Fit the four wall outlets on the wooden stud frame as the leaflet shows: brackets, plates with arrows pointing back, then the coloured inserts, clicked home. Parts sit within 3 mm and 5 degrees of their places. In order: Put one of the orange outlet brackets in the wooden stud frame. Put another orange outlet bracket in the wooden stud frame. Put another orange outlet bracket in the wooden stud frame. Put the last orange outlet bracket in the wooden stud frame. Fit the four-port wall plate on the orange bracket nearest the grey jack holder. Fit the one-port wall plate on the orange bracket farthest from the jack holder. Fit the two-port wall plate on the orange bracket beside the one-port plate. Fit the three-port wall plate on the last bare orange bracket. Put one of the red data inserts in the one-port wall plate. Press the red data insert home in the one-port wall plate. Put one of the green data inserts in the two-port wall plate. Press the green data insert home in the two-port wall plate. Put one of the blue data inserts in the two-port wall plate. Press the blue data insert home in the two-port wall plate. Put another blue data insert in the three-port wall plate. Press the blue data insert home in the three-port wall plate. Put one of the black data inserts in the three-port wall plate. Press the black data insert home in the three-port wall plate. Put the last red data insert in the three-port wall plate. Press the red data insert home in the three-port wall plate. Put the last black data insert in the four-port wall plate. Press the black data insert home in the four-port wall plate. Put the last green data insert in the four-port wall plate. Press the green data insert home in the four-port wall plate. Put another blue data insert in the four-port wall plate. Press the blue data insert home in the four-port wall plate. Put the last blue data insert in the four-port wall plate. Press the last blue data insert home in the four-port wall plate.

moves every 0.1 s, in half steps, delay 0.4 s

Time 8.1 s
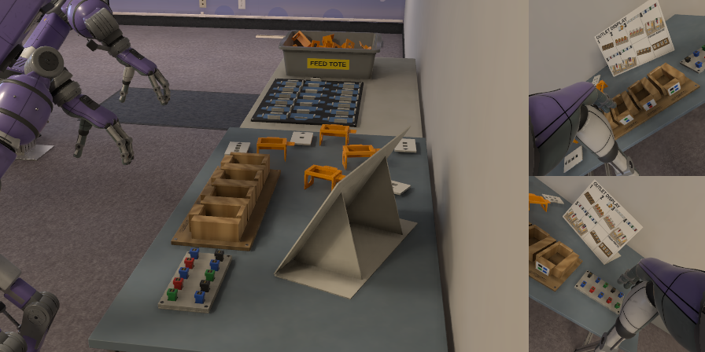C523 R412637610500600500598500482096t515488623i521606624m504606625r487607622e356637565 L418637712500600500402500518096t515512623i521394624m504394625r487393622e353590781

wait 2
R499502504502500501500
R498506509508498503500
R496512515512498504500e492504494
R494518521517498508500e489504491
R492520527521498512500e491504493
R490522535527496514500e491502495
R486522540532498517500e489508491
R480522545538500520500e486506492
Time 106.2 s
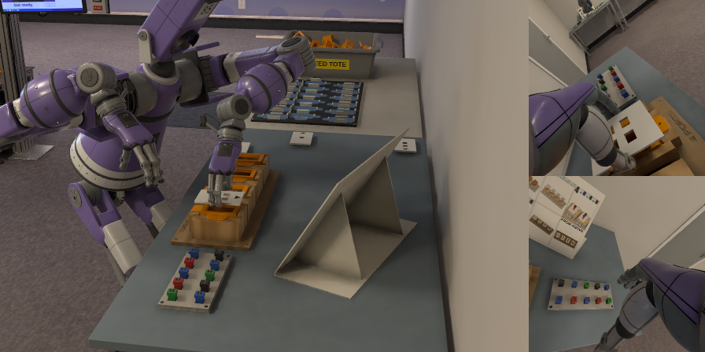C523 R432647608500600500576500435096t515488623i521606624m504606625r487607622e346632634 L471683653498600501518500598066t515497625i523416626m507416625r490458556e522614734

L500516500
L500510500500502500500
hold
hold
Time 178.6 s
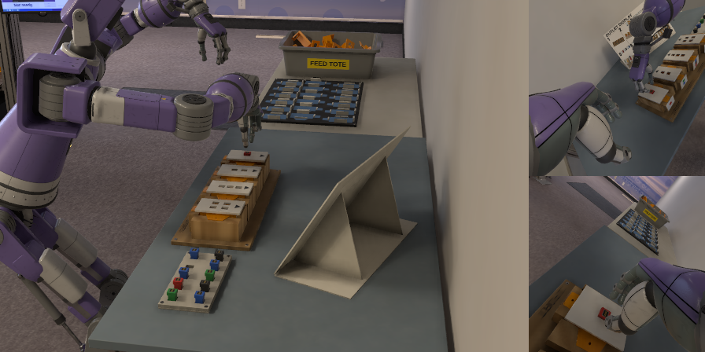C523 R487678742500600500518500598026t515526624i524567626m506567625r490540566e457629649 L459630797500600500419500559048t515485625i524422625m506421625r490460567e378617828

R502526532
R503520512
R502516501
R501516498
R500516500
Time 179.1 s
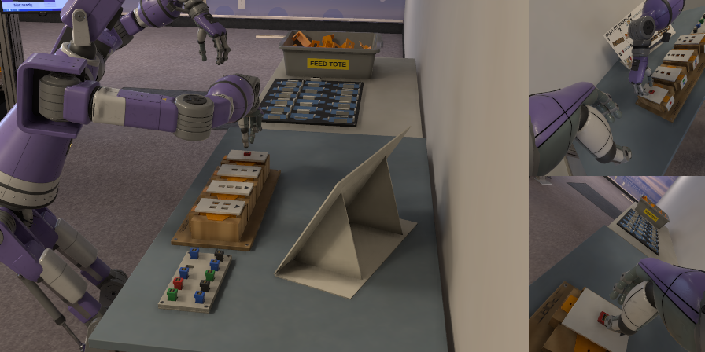C523 R487680745500600500518500598026t515526624i524567626m506567625r490540566e457631653 L459630797500600500419500559048t515485625i524422625m506421625r490460567e378617828

R500516500
hold
hold
R501516498
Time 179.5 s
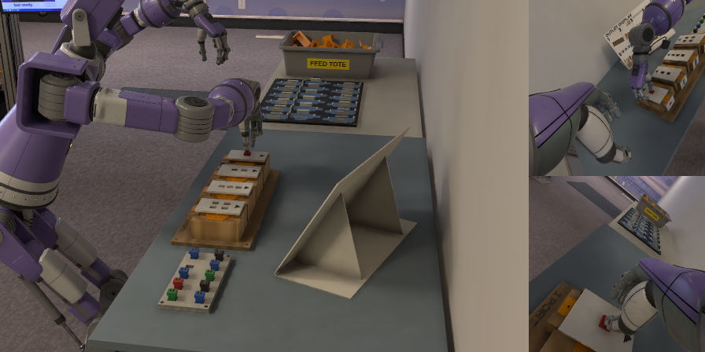C523 R488684747500600500518500598026t515526624i524567626m506567625r490540566e457633655 L459630797500600500419500559048t515485625i524422625m506421625r490460567e378617828

hold
R500514497
R499500489
R496484479
R497468475e502480466
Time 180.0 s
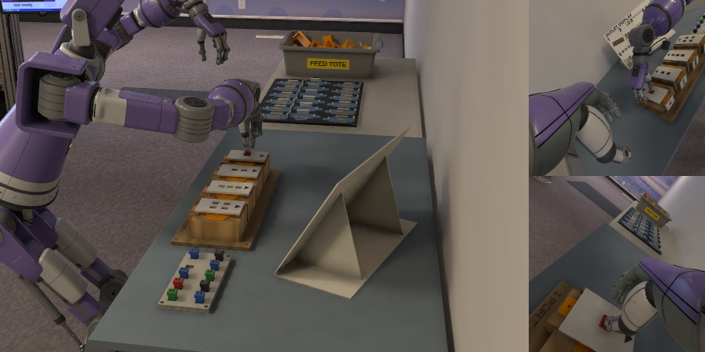C523 R488684747500600500518500598027t515525624i524567626m506567625r490540566e457633655 L459630797500600500419500559048t515485625i524422625m506421625r490460567e378617828

R496462476e502476471
R497476485
hold
hold
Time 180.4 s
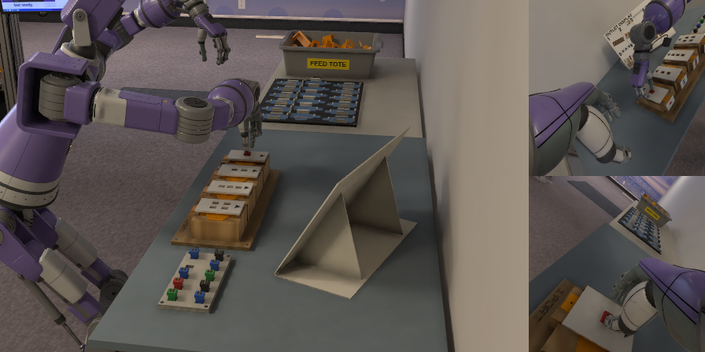C523 R487682744500600500518501598026t515526624i524567626m506567625r490540566e457632653 L459630797500600500419500559048t515485625i524422625m506421625r490460567e378617828

hold
hold
R500500500
R497500472
R492502423503500500500
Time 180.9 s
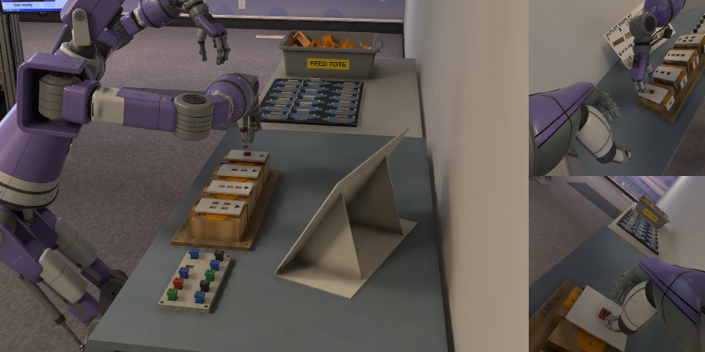C523 R487678742500600500518500598026t515526624i524567626m506567625r490540566e457629649 L459630797500600500419500559048t515485625i524422625m506421625r490460567e378617828

R489504382e479504384
R484506365503500500500e466502372
R482506367e455502376
R483506370502500501500e448504385
R484506368502500501500e438502391
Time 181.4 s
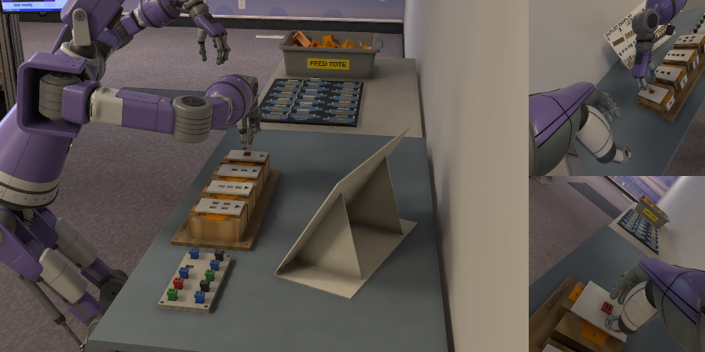C523 R486678735500600500518500598026t515526624i524567626m506567625r490540566e456630642 L459630797500600500419500559048t515485625i524422625m506421625r490460567e378617828

R484506368502500501500e431500397
R484506368502500501500e424494405
R486506369502498501500
R486506369502498501500
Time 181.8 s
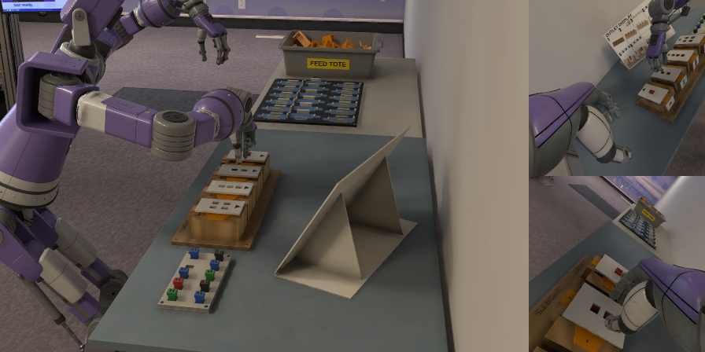C523 R483679709501600502518497598026t515526624i524567626m506567625r490540566e448630617 L459630797500600500419500559048t515485625i524422625m506421625r490460567e378617828

R485506366503500500500
R484506368
R484506368502500501500
R484506368
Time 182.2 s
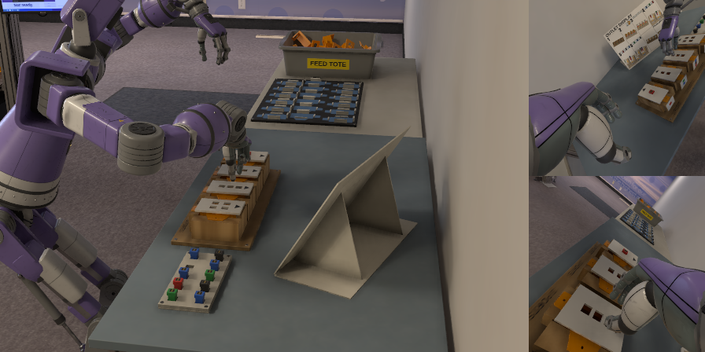C523 R479680682501600504518496598026t515526624i524567626m506567625r490540566e433630597 L459630797500600500419500559048t515485625i524422625m506421625r490460567e378617828

R484506371502500501500
R485506366503500500500
R485506366
R486506369502498501500
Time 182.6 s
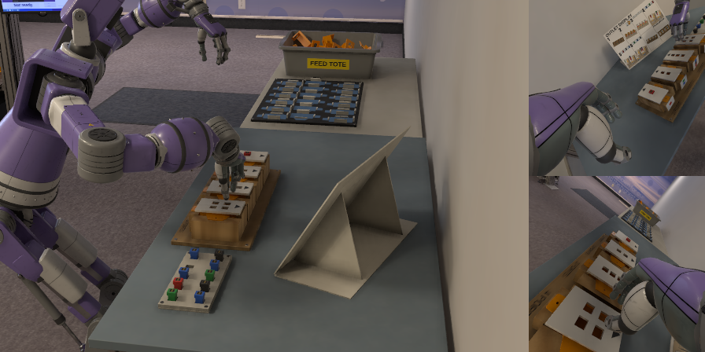C523 R476681655502600506518494598026t515526624i524567626m506567625r490540566e415628584 L459630797500600500419500559048t515485625i524422625m506421625r490460567e378617828

R484506368502500501500
R483506370502500501500
R484506371501500498500
R487522396
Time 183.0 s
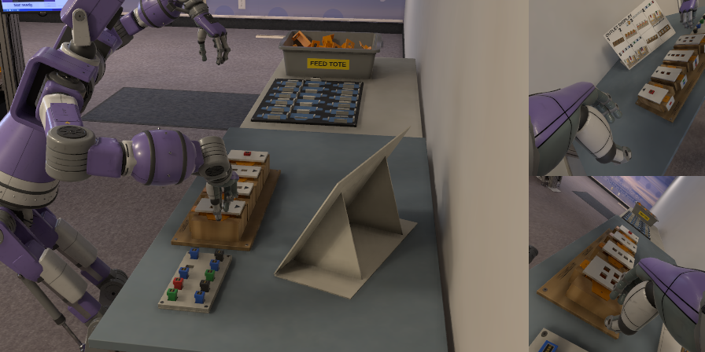C523 R473682628502600508518491598026t515526624i524567626m506567625r490540566e402624579 L459630797500600500419500559048t515485625i524422625m506421625r490460567e378617828

R493546434500500500500
R496550469
R499528492
hold
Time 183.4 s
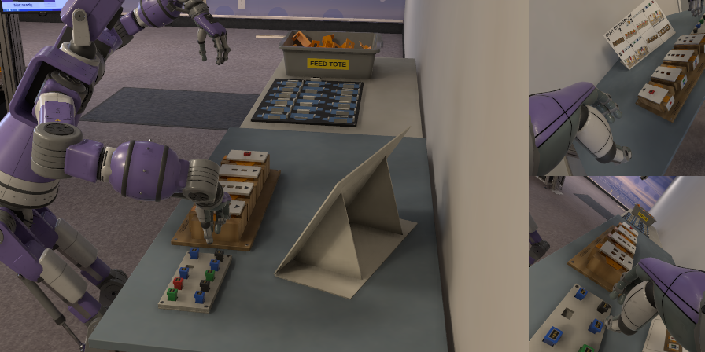C523 R469683602502599510517489598026t515526624i524567626m506567625r490540566e397623577 L459630797500600500419500559048t515485625i524422625m506421625r490460567e378617828

hold
hold
hold
R502520501
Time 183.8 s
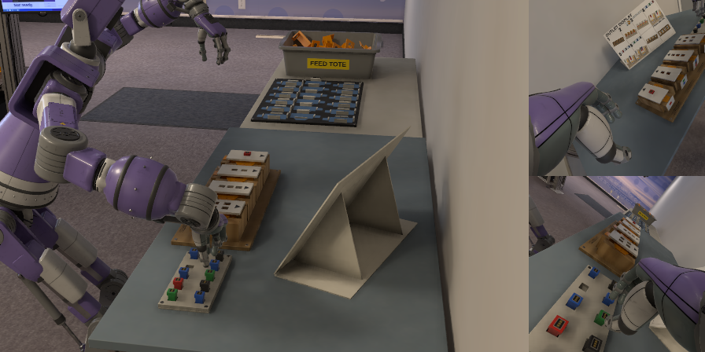C523 R468691592502599511517489598026t515526624i524567626m506567625r490540566e399625578 L459630797500600500419500559048t515485625i524422625m506421625r490460567e378617828

R503538502
R505546504499502502500
R506538502t500502500i500498500m500498501
R502528501t500504499i500497499m500499500
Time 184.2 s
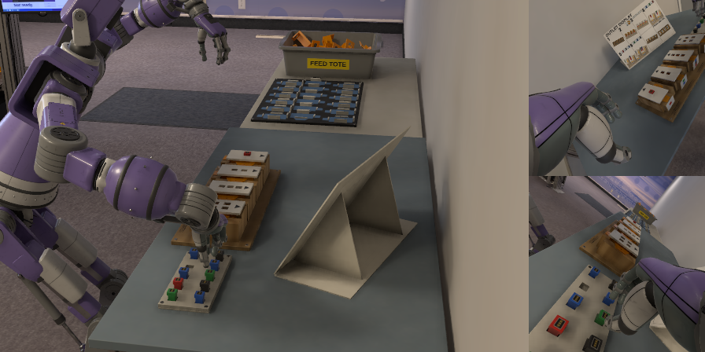C523 R468691592502599510517489598026t515526624i524567626m506567625r490540566e399625578 L459630797500600500419500559048t515485625i524422625m506421625r490460567e378617828

R500518503t500501500i500499500m500499500
R499508502
hold
hold
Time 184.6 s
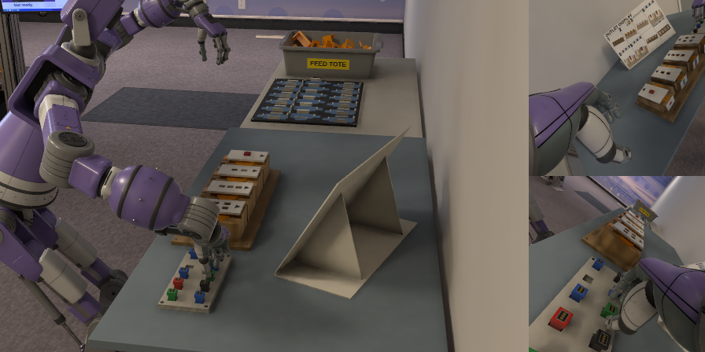C523 R469699593502599510518490598025t515527624i524566626m506567626r490540566e401628579 L459630797500600500419500559048t515485625i524422625m506421625r490460567e378617828

R500500500t500502500i500496500m500497500
Rt500505500i500494500m500495500
Ri500494500m500495500
Rt500504500i500493500m500495500
Rt500499500m500495500
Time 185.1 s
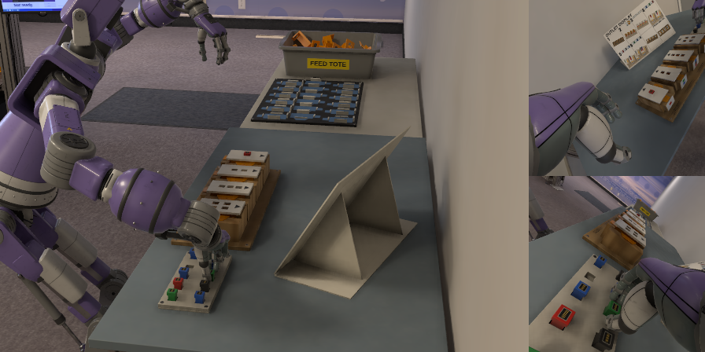C523 R469701593502600510518490598024t515527624i524566626m506566625r490540566e402629579 L459630797500600500419500559048t515485625i524422625m506421625r490460567e378617828

Rt500503499i500497499m500499499
Rt501509497i499497498m500499498r500500499
Rt502514496i499496498m500498498r500500497
R500498500i499495498m500496498
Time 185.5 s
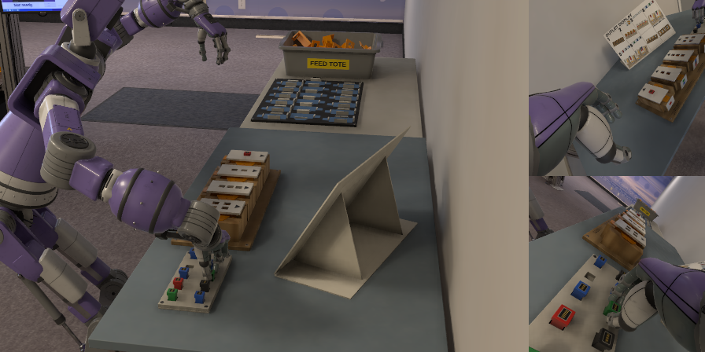C523 R469701593502600510518490598015t515531625i524560626m506561626r490540566e402629579 L459630797500600500419500559048t515485625i524422625m506421625r490460567e378617828

R500490500i499494498r500500497
R500478500m499495498r500500497
R500462500
R500454500r500500497
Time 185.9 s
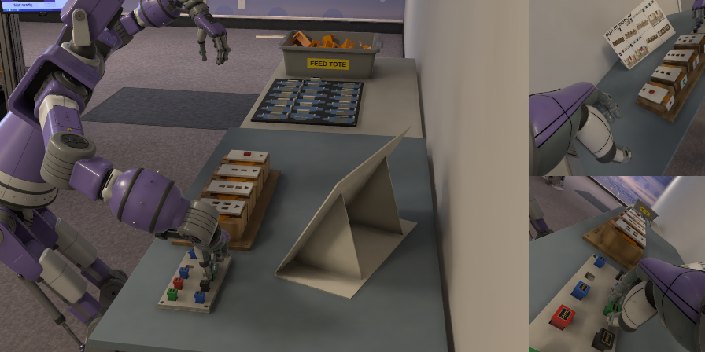C523 R469701593502600510518490598013t515532624i524559626m506561625r490540565e402629579 L459630797500600500419500559048t515485625i524422625m506421625r490460567e378617828

R500464500
Rr500501497
hold
hold
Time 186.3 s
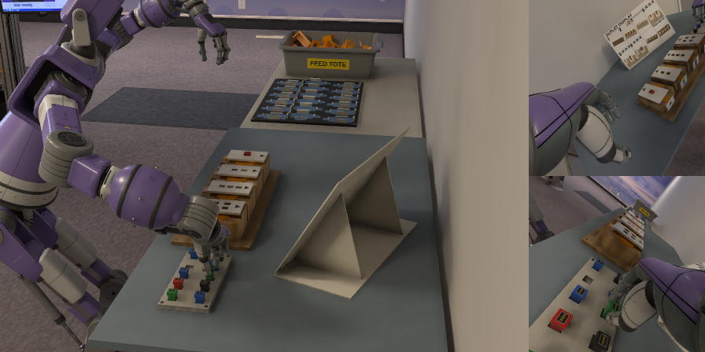C523 R469697593502600510518490598013t515532624i524559626m506561625r490540561e401627579 L459630797500600500419500559048t515485625i524422625m506421625r490460567e378617828

Rt501511497r500501498
hold
R502500501
hold
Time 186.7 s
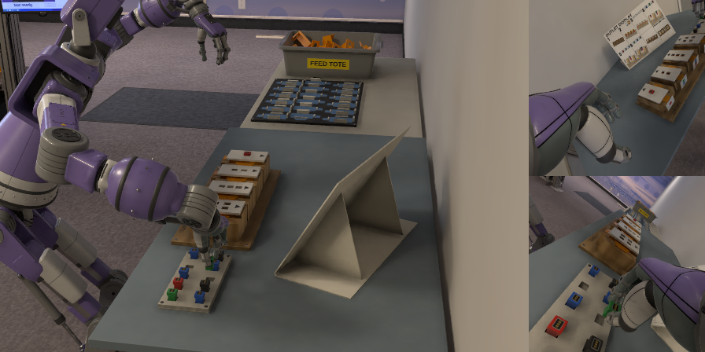C523 R469692593502600510518490598013t515532624i524559626m506561625r490541557e399626578 L459630797500600500419500559048t515485625i524422625m506421625r490460567e378617828

R502500501
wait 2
R502466501
R502434507
R505422529503500500500
R507436556505500504500
R512462585506500505500
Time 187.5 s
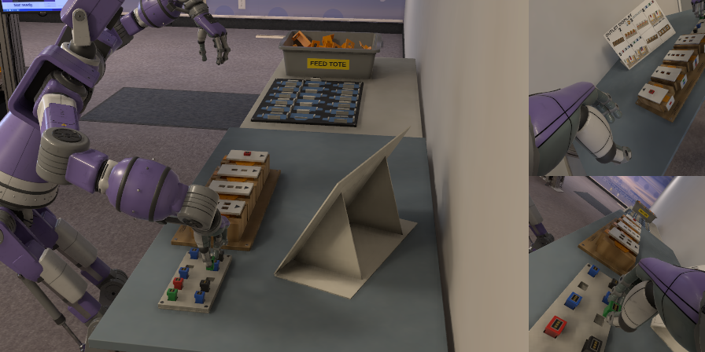C523 R469692593502600510518490598013t515532624i524559626m506561625r490542556e400626578 L459630797500600500419500559048t515485625i524422625m506421625r490460567e378617828

R517482605506500505500
R517494615508500503500
R517496615509500505500
R518498616509500505500e540516514
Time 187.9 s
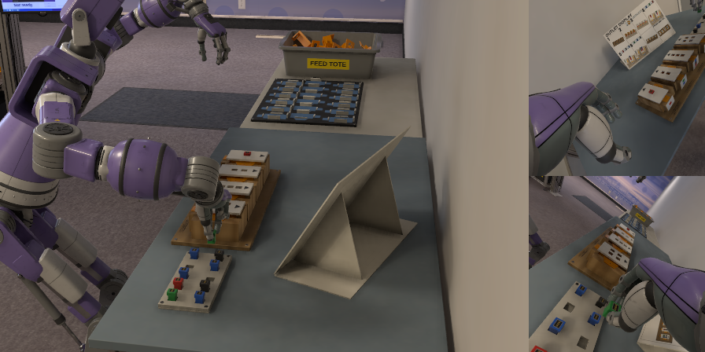C523 R470678601501599512519488598013t515532624i524559626m506561625r490542556e398623578 L459630797500600500419500559048t515485625i524422625m506421625r490460567e378617828

R518498616509500505500e543514516
R518496613508500503500
R517496615506500505500
R518496613508500503500
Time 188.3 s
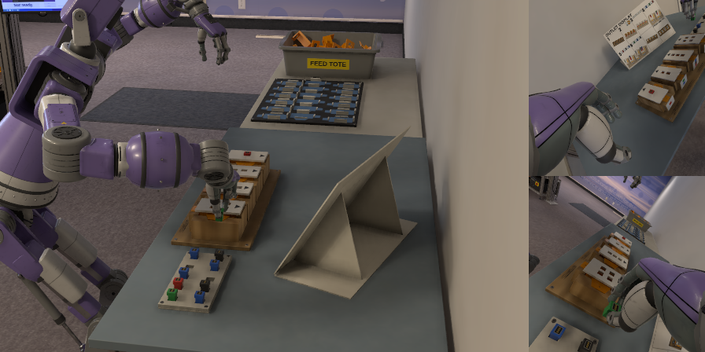C523 R474676625497599516519484597013t515532624i524559626m506561625r490542556e402625579 L459630797500600500419500559048t515485625i524422625m506421625r490460567e378617828

R518496616509500505500
R517496615509500505500e562518538
R517496615508500503500t502511497i498493498m500496499r500501500
R516496612508500503500
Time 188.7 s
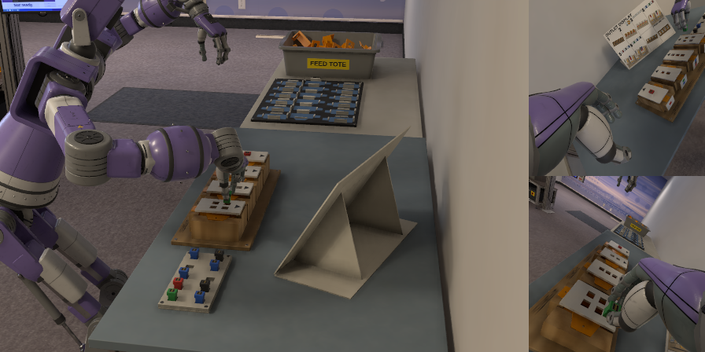C523 R477676648494598521519481596013t515532624i524559626m506561625r490542556e411629583 L459630797500600500419500559048t515485625i524422625m506421625r490460567e378616828

R517498615508500503500
R517498615508500503500
R517496618508500503500e561512565
R517496615508500503500e557508570
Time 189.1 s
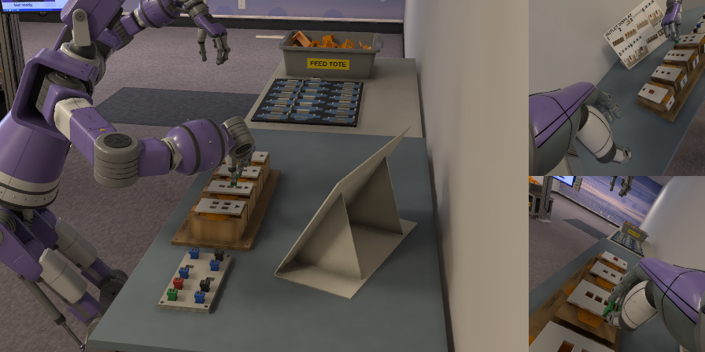C523 R481675672490596526520476595013t515532624i524559626m506561625r490543556e424633590 L459630797500600500419500559048t515485625i524422625m506421625r490460567e379617828

R517500608506500505500e551510571
R513524581505500504500e534520557
R507542549
R502536520
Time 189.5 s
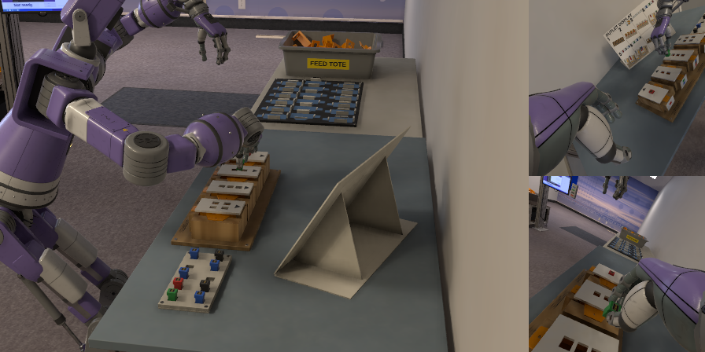C523 R484674696487594531520472594013t515532624i523559626m506560625r490543556e436637603 L459630797500600500419500559048t515485625i524422625m506421625r490460567e379617828

hold
R500502500
hold
hold
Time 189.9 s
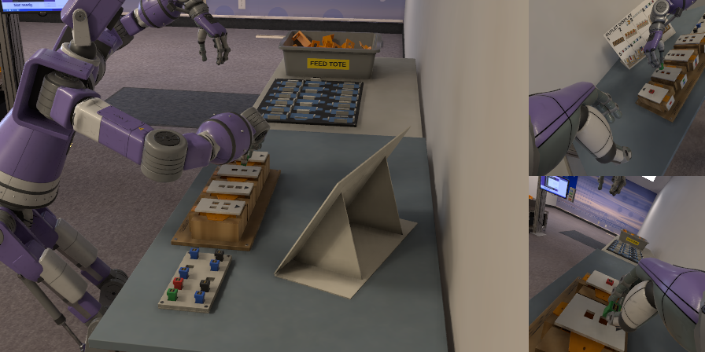C523 R486679711485593533521470593013t515532624i523559626m506560625r490543556e444640615 L459630797500600500419500559048t515485625i524422625m506421625r490460567e378617828

R498504499503502500500
R498510499504502501500
R498512499504502501500
R500508500
R501504498
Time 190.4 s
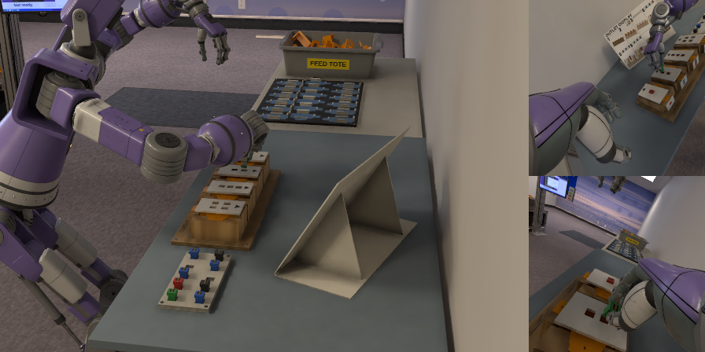C523 R486680711485593533521470593013t515532624i523559626m506560625r490543556e444641615 L459630797500600500419500559048t515485625i524422625m506421625r490460567e378617828

R504502495
hold
R500502497498500499500t501510497
R498502503491500493500
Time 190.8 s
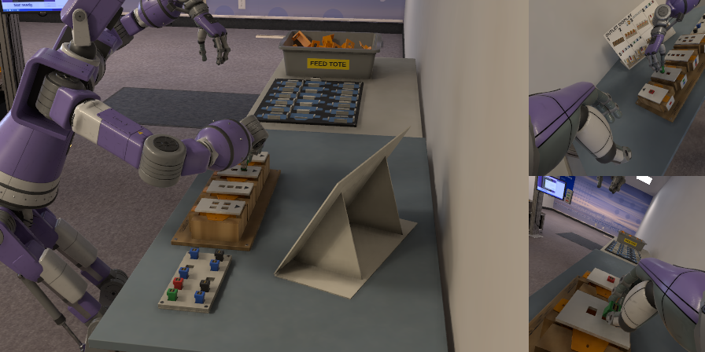C523 R486682711486592536522468592013t515532624i523559626m506560625r490543556e443643615 L459630797500600500419500559048t515485625i524422625m506421625r490460567e378617828

R495504506481500485500
R493504509475500483500
R491506511474500482500
R493510509477500484500
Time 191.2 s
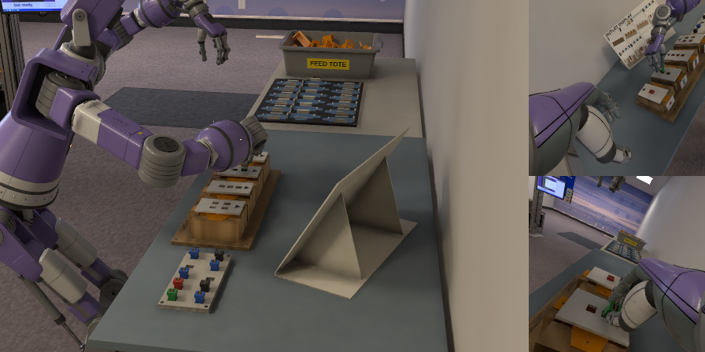C523 R486682710486593535522468592013t515532624i523559626m506560625r490543556e443643615 L459630797500600500419500559048t515485625i524422625m506421625r490460567e378617828

R495512509481500488500e513474513
R496508505491500493500
hold
hold
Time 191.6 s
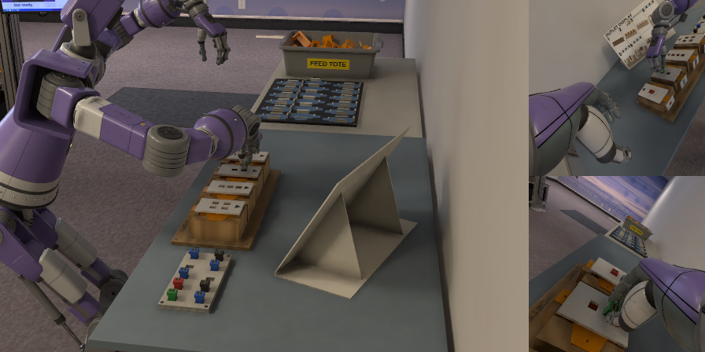C523 R485684712498598519519482597013t515532624i523559626m506560625r490543556e445638616 L459630797500600500419500559048t515485625i524422625m506421625r490460567e378617828

hold
Rt500505499i500497499m500498499
Rt500501500i500499500m500499500
Rt500499500i500501500m500501500
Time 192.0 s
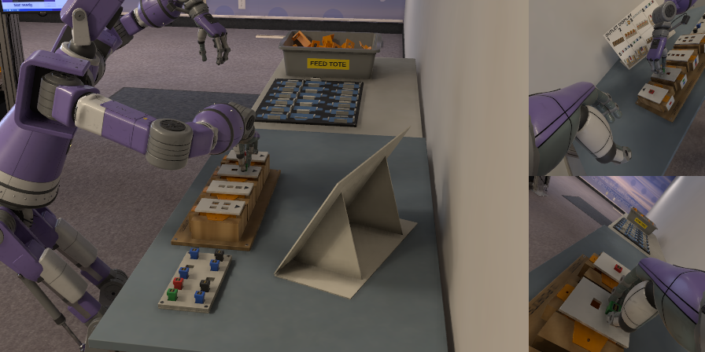C523 R485685712502599513518487597013t515532624i523559626m506560625r490543556e447634617 L459630797500600500419500559048t515485625i524422625m506421625r490460567e378616828

Rt500499500i500502500m500502500
Rt500498500i500503500m500503500
Rt500497500i500503500m500503500
Rt500495500i500507500m500505500r500498504
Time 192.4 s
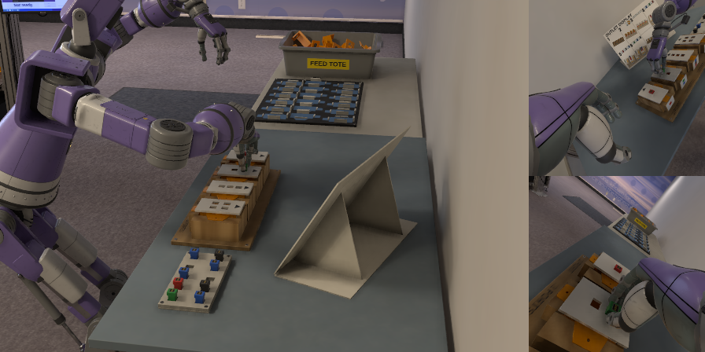C523 R485685712502599513518487597014t514531624i523560626m506561625r490543556e447634617 L459630797500600500419500559048t515485625i524422625m506421625r490460567e378616828

Rt501497500r500499505
Rm500503500r500499505
Rr500499506
R500492503492500501500i500500499
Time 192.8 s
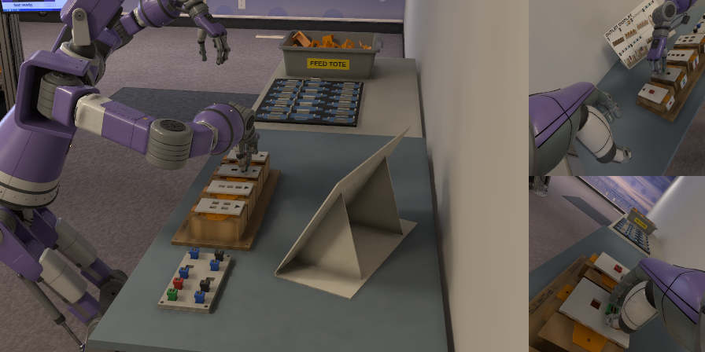C523 R485685712502599513518487597020t514528624i523563626m506564625r490543556e447634617 L459630797500600500419500559048t515485625i524422625m506421625r490460567e378616828

R502478504479498504500r500499504
R503476515476498504500
R504486531486498502500
R504500534
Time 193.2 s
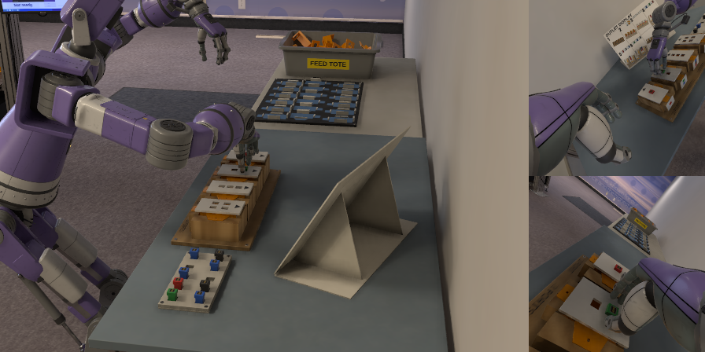C523 R485685712502599513518487597027t515526624i523568626m506567625r490541563e447634617 L459630797500600500419500559048t515485625i524422625m506421625r490460567e378616828

R504508518
R501514506
R500516500
R500514500
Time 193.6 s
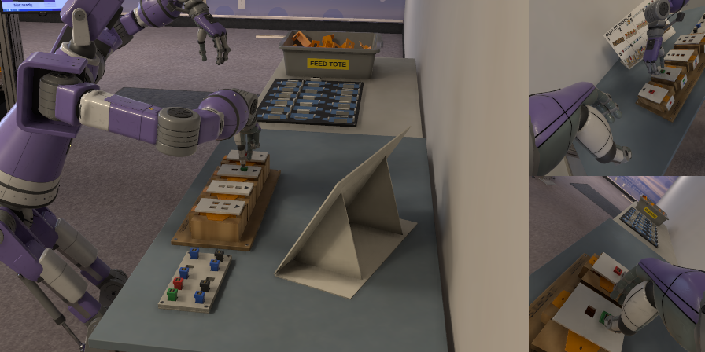C523 R486681716500600501517499599027t515526624i523568625m506568625r490540566e451630624 L459630797500600500419500559048t515485625i524422625m506421625r490460567e378616828

R500512500
hold
hold
R499498489
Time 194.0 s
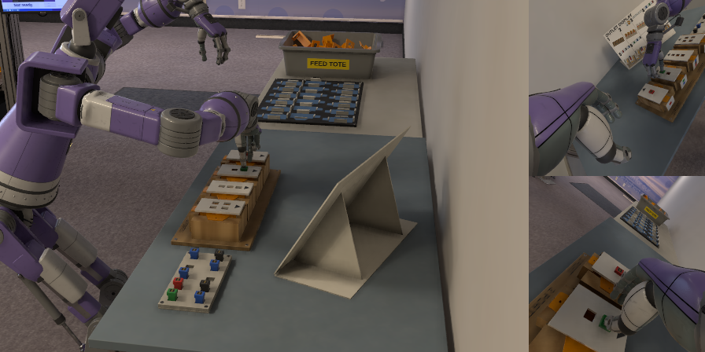C523 R486684717500600501517499599027t515525624i523568625m506568625r490540566e452631626 L459630797500600500419500559048t515485625i524422625m506421625r490460567e378616828

R496484479
R495470473
R496466476500500500500
R497478485
Re499488494
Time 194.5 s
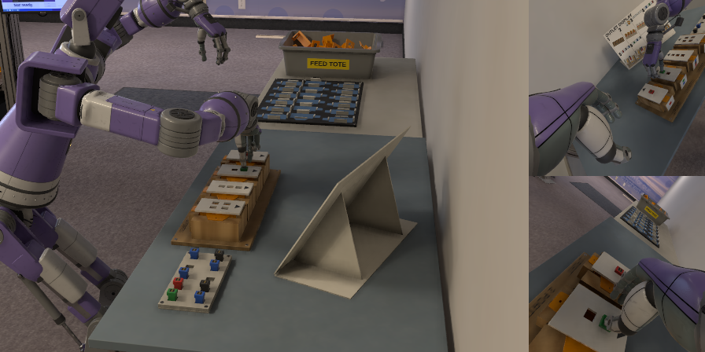C523 R486684717500600500517500599026t515526624i523568625m506568625r490540566e452631626 L459630797500600500419500559048t515485625i524422625m506421625r490460567e378616828

hold
hold
R487502455
R475506409503500500500
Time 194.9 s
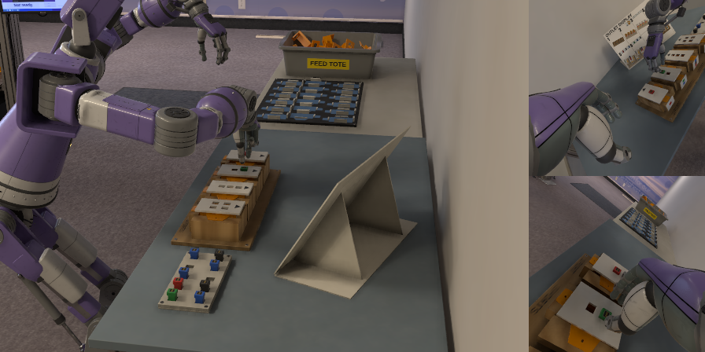C523 R485678712500600500517500599027t515526624i523568625m506568625r490540566e450629622 L459630797500600500419500559048t515485625i524422625m506421625r490460567e378616828

R469508381
R466506382504500501500e428500403
R467506383504500501500e420494407
R466506384e416494416
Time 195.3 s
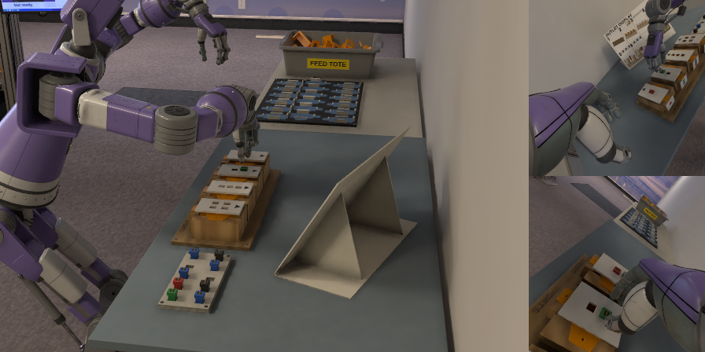C523 R484678710500600500517500599027t515526624i523568625m506568625r490540566e449628619 L459630797500600500419500559048t515485625i524422625m506421625r490460567e378616828

R466508382503500500500e411494425
R466508382503500500500e408490433
R467508383504500501500e408488443
R468506386e410486452
